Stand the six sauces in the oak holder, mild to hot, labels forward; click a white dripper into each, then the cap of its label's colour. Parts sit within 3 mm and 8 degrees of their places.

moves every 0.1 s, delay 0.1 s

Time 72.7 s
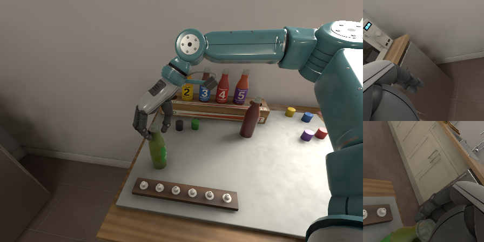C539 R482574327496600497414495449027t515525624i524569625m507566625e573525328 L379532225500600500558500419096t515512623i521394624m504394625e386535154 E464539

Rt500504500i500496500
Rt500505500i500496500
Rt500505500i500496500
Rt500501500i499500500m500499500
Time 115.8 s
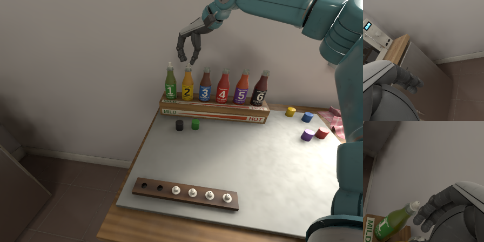C539 R505549391492599507423490563023t515528624i524566625m507566625e577514323 L379532225500600500558500419096t515512623i521394624m504394625e387535154 E464539

R495523447500480500500
R495524447499479500500
R495524447499479500500
R494524448499479500500
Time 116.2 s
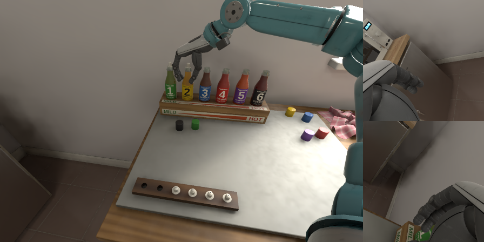C539 R503556372491599505411489544023t515528624i524566625m507566625e589520320 L379532225500600500558500419096t515512623i521394624m504394625e387535154 E464539

R494525448499478500500
R495526448499478500500
R495526448499478500500
R495526448499478500500
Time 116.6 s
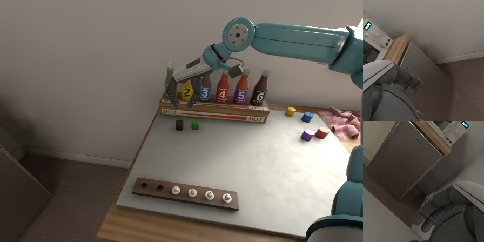C539 R501566351490599502402490514023t515528624i524566625m507566625e595526318 L379532225500600500558500419096t515512623i521394624m504394625e387535154 E464539

R495526449499478500500e502512502
R495527450499479500500
R495528450500480500500
R494528450500481500500
